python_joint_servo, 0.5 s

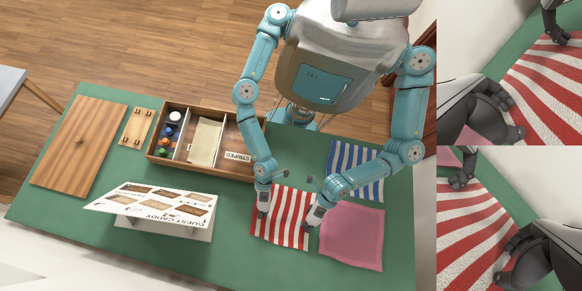R joints 84 6 -104 52 59 -39 47, 654 -19 20, 2 0 -100, 94 33 2, 39, tips 15 20 124, 21 74 125, 4 74 125. L joints 59 27 -61 79 27 -63 49, 625 164 20, 3 0 -100, -100 1 -3, 39, tips 15 -20 125, 21 -74 125, 4 -74 125. Torso joints 293. Base. Camera 844 -84 1063, -32 -20 -93, -43 90 -4
right.servo_j([1.464, 0.100, -1.813, 0.905, 1.035, -0.676, 0.816])
right.gripper.move(0.039)
right.move_thumb(0.015, 0.020, 0.124)
right.move_index(0.021, 0.074, 0.125)
right.move_middle(0.004, 0.074, 0.125)
left.servo_j([1.027, 0.467, -1.070, 1.379, 0.469, -1.106, 0.857])
left.gripper.move(0.039)
left.move_thumb(0.015, -0.020, 0.125)
left.move_index(0.021, -0.074, 0.125)
left.move_middle(0.004, -0.074, 0.125)
torso.move(0.293)
base.move(0.000, 0.000, 0.000)

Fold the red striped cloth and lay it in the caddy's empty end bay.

right.servo_j([1.449, 0.089, -1.812, 0.876, 1.037, -0.662, 0.803])
right.gripper.move(0.040)
right.move_thumb(0.016, 0.019, 0.124)
left.servo_j([1.020, 0.460, -1.072, 1.360, 0.463, -1.089, 0.855])
left.gripper.move(0.040)
